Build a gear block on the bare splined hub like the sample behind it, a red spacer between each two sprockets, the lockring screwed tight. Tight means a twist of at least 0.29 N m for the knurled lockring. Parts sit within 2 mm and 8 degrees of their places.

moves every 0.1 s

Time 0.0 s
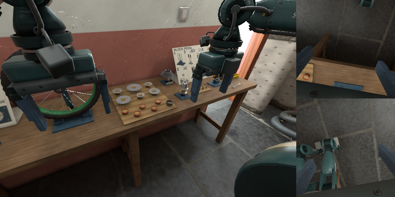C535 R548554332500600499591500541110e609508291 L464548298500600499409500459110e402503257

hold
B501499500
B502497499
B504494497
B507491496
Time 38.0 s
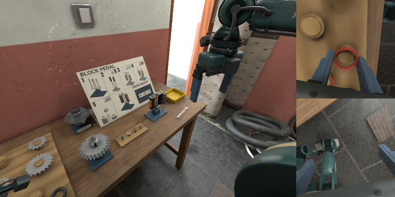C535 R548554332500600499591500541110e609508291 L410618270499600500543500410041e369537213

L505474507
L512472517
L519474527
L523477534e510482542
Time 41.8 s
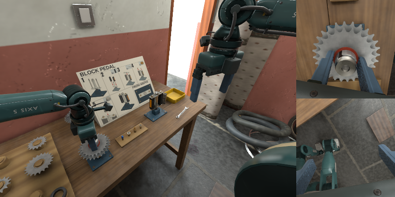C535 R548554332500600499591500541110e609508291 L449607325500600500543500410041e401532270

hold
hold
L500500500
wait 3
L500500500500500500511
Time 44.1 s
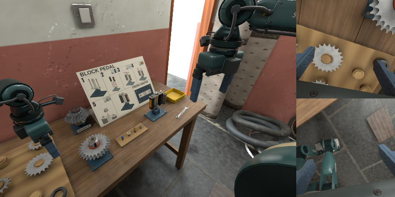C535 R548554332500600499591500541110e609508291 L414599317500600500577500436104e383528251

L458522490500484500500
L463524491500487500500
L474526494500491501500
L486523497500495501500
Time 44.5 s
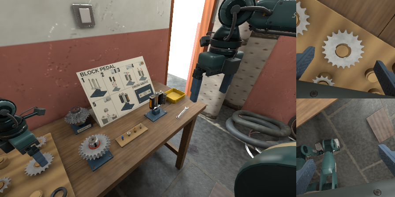C535 R548554332500600499591500541110e609508291 L401610314500600500587500450104e379533245

L495518499
L498511500
L500505500
hold
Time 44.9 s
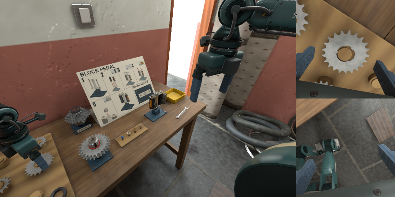C535 R548554332500600499591500541110e609508291 L400614314500600500587500451104e378535245

L501500500
hold
L500502500500497500500
L500506499500491500500
L499510499500487500500
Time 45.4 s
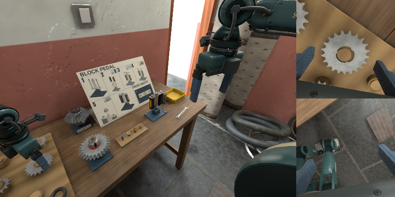C535 R548554332500600499591500541110e609508291 L400615313500600499590500456104e378536245

L499511499500488499500
L500509500501492499500
L500507500501496500500
L500505500
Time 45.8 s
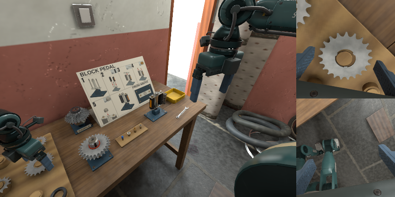C535 R548554332500600499591500541110e609508291 L400619313500600500595500469104e378538245

hold
hold
L500500500500500500460
L500500500500500500460
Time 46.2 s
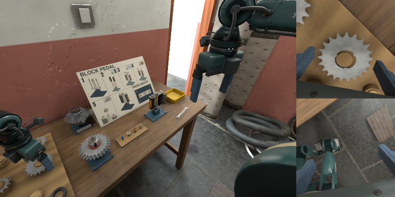C535 R548554332500600499591500541110e609508291 L400620313500600500595500469099e378538245

L500500500500500500460
L500500500500500500460
L500500500500500500490
L500500500500500500490
L500499500500500500490
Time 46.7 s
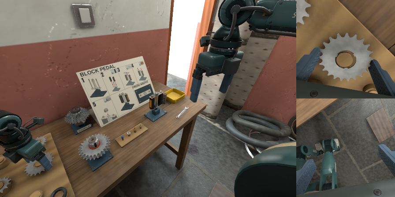C535 R548554332500600499591500541110e609508291 L399620313500600500595500469085e378538245

L500495500
L501488500
L504479501500498500500
L508471502500494500500e502483500
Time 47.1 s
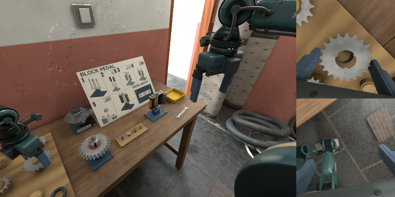C535 R548554332500600499591500541110e609508291 L401613314500600500596500471085e378536245

L517469504500489500500
L527470506499486500500
L533474508499483500500
L534479509500482500500
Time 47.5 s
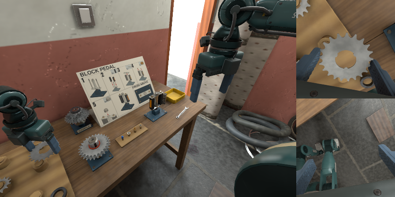C535 R548554332500600499591500541110e609508291 L412601316500600499600500494085e381529249

L535484509500482499500
L536488509500482499500
L537492509500482500500
L538494510501482500500
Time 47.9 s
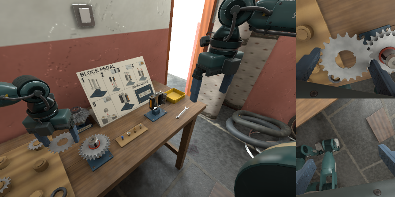C535 R548554332500600499591500541110e609508291 L428596320500600500598500521085e388525256

L540497510501482500500e523492521
L542499510500483500500
L539501510500487500500
L532504508500491499500
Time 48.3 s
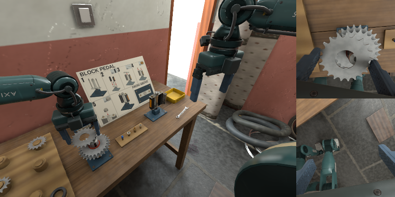C535 R548553332500600499591500541110e609508291 L446596324500600500591500542085e399522266

L520507505500495499500
L509509502
L502507501
hold
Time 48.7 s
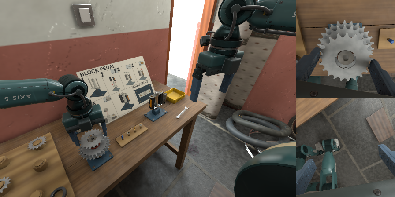C535 R548553332500600499591500541110e609508291 L449599325500600500589500545085e403524269

hold
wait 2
L500501500500499500500
L500503500
L500504499
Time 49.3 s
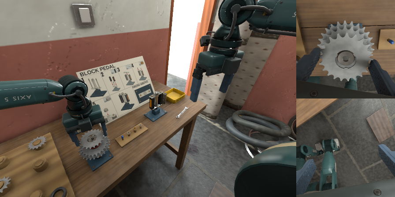C535 R548553332500600499591500541110e609508291 L449600325500600500589500546085e402525269

L500505500
L500505500
L500505500
L500505500
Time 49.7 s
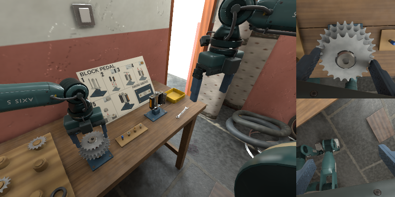C535 R548553332500600499591500541110e609508291 L449602325500600500589500546085e402526270

L500505500
L500504500
L500504500
L500505500
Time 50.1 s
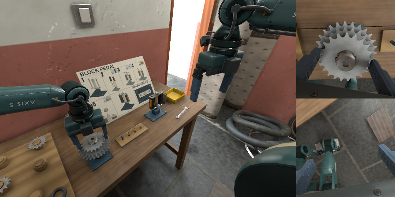C535 R548553332500600499591500541110e609508291 L449604325500600500589500546085e402527270

L500505500
L500505500
L500505500
L500505500
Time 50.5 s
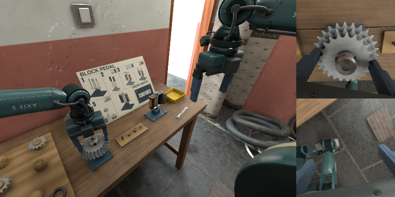C535 R548553332500600499591500541110e609508291 L449606325500600500589500546085e403528270

L500504500
hold
hold
L500501500500500500513
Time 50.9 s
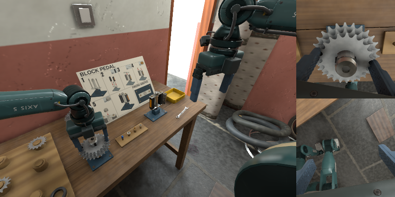C535 R548553332500600499591500541110e609508291 L449607325500600500589500546085e403529270

hold
hold
hold
L500497500
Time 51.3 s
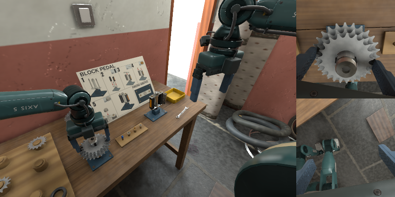C535 R548553332500600499591500541110e609508291 L449607325500600500589500546098e403529270

L500489500
L500480500500500500460
L500472499500500500460
L496471495500500500464
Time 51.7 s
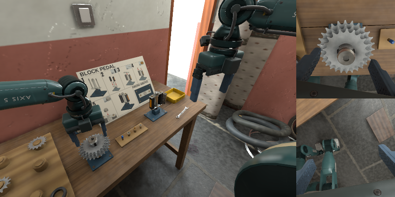C535 R548553332500600499591500541110e609508291 L449598325500600500589500546080e402525269

L486478486500501500500
L476488476500503500500
L467496468500504500500e470491469
L462502463500505500500
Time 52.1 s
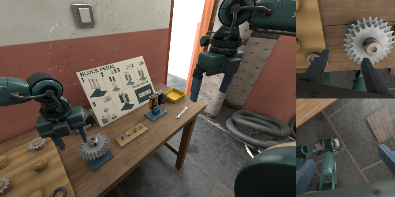C535 R548554332500600499591500541110e609508291 L437593314500600500591500541057e392520259

L462506462500505500500
L462510462499506501500
L462512463499506501500
L462513463499506500500
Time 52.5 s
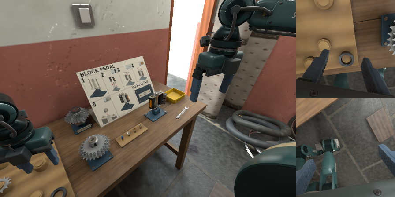C535 R548554332500600499591500541110e609508291 L421598297500600500594500533057e379522241

L462514463500507500500
L462515463500506500500e483511452
L463515464499506500500
L464515464499506501500
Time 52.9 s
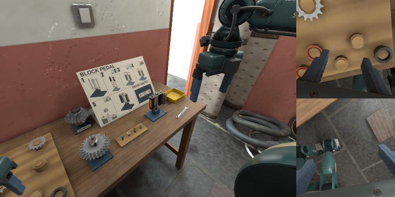C535 R548554332500600499591500541110e609508291 L404604281500600500597500524057e370528219

L465515465500505501500
L469517470500503500500
L478521479499502500500e499518474
L487522488
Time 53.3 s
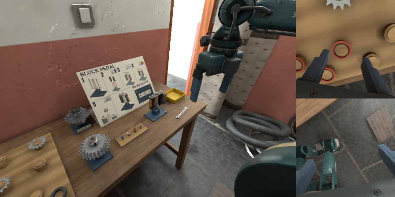C535 R548553332500600499591500541110e609508291 L392612270500600500598500519057e369536202

L495518495500501501500
L499511499
L500505500
hold
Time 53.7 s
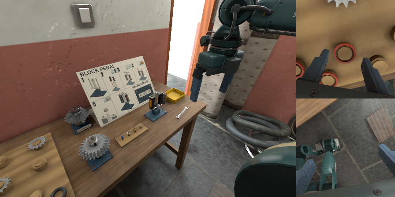C535 R548553332500600499591500541110e609508291 L392616269499600500598500518057e369538201

hold
L500504500
L499509500
L499511500499500499500
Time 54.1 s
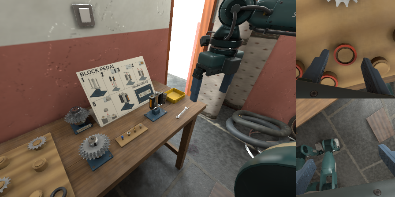C535 R548553332500600499591500541110e609508291 L392619269500600500598500519057e369538201

L499509500
L500507500
L500505500
hold
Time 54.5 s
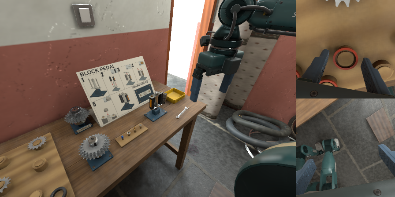C535 R548553332500600499591500541110e609508291 L391622269500600500598500519057e368539203

hold
L500500500500500500460
L500500500500500500460
L500500500500500500460
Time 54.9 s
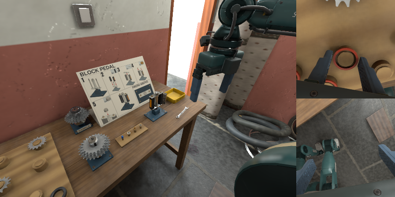C535 R548553332500600499591500541110e609508291 L391622269500600500598500519042e368539203

L500500500500500500460
L500500500500500500490
L501500500500500500490
L501499500500500500490
L500493500
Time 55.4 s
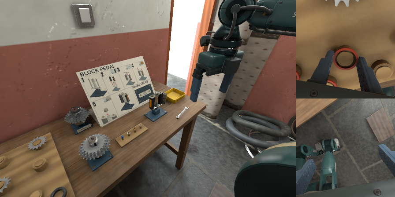C535 R548553332500600499591500541110e609508291 L392621269500600499598500519042e368539203

L500486500
L505478504
L511472511
L521472521
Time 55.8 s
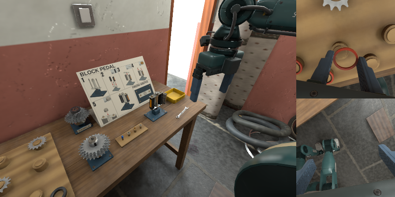C535 R548553332500600499591500541110e609508291 L395611272500600500598500519042e369537203

L531476530500500500500e502480539
L536480536e506480550
L537483537e510485552
L538484537e514486551
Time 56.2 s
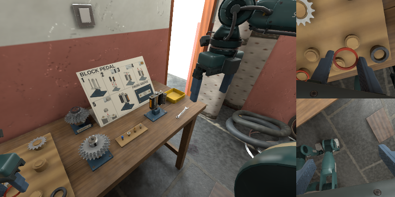C535 R548554332500600499591500541110e609508291 L411603288500600499598500519042e371529223

L538484537
L539485537
L539487538
L538490538
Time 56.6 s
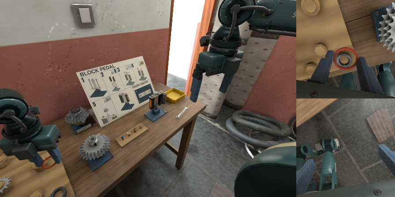C535 R548554332500600499591500541110e609508291 L428596304500600499598500519042e380525245

L539494538
L539497538
L536499536e534499536
L531501531
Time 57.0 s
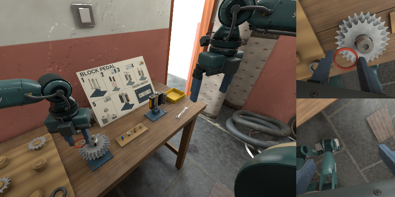C535 R548553332500600499591500541110e609508291 L444595320500600499598500519042e394524263

L523504524
L513508514
L505509506
L501506501
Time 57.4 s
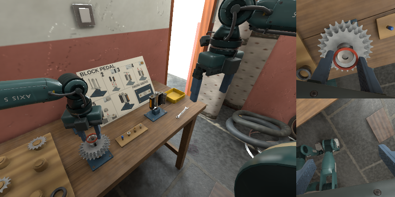C535 R548553332500600499591500541110e609508291 L450598325500600500598500519042e402526269

hold
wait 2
L499501500
L499502501
L499503501
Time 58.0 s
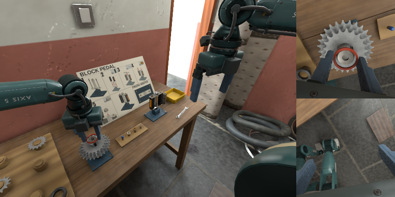C535 R548553332500600499591500541110e609508291 L449599325500600500598500519042e402527269

L499505500
L499505500
L500505500
L500505500
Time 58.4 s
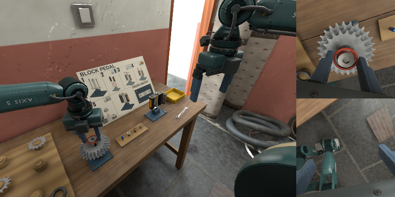C535 R548553332500600499591500541110e609508291 L449601325500600500598500519042e401528269

L500506500
L500505500
L500505500
L500506500
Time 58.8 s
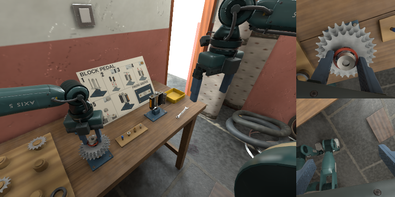C535 R548553332500600499591500541110e609508291 L449603325500600500598500519042e401529270

L500506500
L500505500
L500505500
L500504500
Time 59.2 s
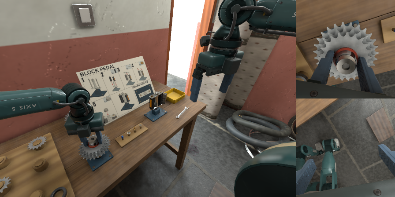C535 R548553332500600499591500541110e609508291 L449606325500600500598500519042e402530270

hold
hold
L499502500500500500510
hold
hold
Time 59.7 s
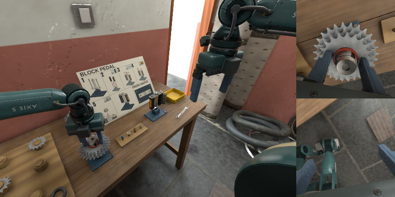C535 R548553332500600499591500541110e609508291 L449606326500600500598500519051e401530270

L500502500
L500497500500500500540
L500490500500500500540
L499479500500500500532
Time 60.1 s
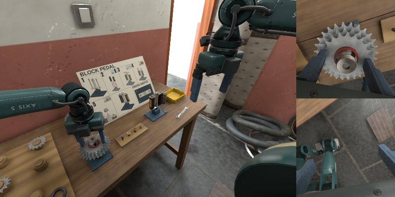C535 R548553332500600499591500541110e609508291 L449604325500600500598500519069e401529270

L498471499
L489474497
L474484493500501500500
L461492489500503500500
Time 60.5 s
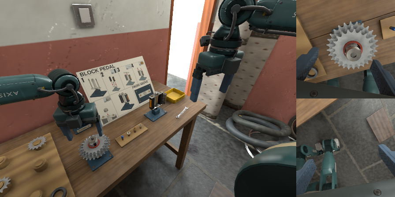C535 R548553332500600499591500541110e609508291 L443594324500600500598500518092e397525265

L452498487500504500500
L449502486500504500500
L447504486500504500500e475502471
L448505486499504501500
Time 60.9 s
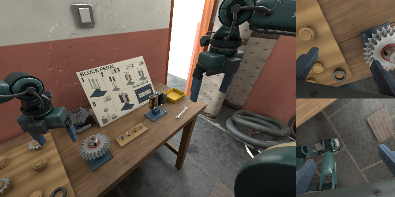C535 R548553332500600499591500541110e609508291 L422594318501600500599499512092e385526253

L449506486499505501500
L449507486500505500500
L448508486500505500500
L448508486500505501500
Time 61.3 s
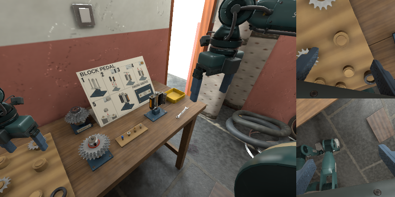C535 R548553332500600499591500541110e609508291 L399597312500600500600500504092e377529241

L449508486500505501500
L450507486500505500500e491505480
L449507486500505500500e493503482
L448507486500505500500
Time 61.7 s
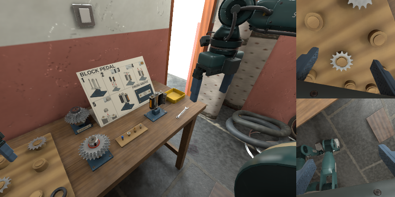C535 R548554332500600499591500541110e609508291 L377600306500600500600500497092e373532232

L449507486500505501500
L449507486500505501500
L449508486500505500500
L450508487500504500500
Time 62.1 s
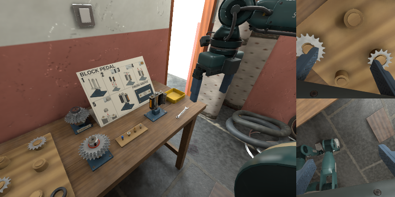C535 R548554332500600499591500541110e609508291 L354604300500600500599500489092e371535228

L452508487500504501500
L461512490500503501500
L473518493
L485519497500501501500
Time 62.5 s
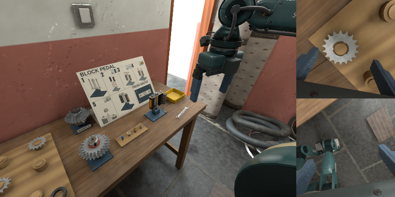C535 R548554332500600499591500541110e609508291 L337609296500600500599500485092e372540230

L494515500
L499510500
hold
hold
